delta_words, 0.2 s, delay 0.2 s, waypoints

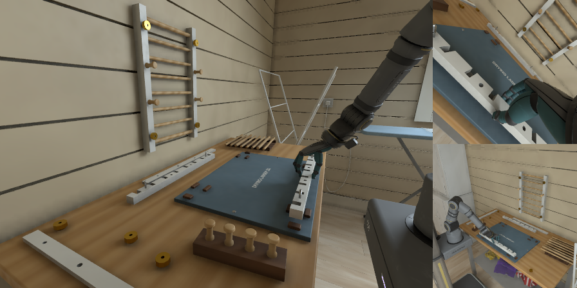R 294 257 632, -1 100 -2, -89 0 46, 23, tips 14 24 105, 18 59 107, 4 60 104. Base. Camera 309, 0 24 97, 100 0 0

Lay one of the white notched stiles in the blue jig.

R down 2 close 14t502522492i499486497m500494498 B501501500
